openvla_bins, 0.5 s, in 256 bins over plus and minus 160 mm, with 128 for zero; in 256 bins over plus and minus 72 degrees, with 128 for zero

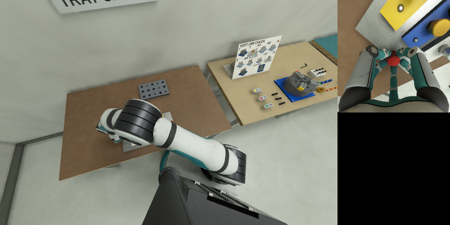R -337 172 829, 0 41 91, 17 90 -40, 32, tips 0 -24 146, 22 -7 147, 14 20 146, -14 20 146, -23 -7 147. Base. Head 18 66. Camera 875, 0 -41 -91

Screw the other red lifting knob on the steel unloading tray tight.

128 128 127 128 127 128 18 128 140 120 111 134 116 116 113 117 140 111 117 146 134 116 128 128 128 128 128
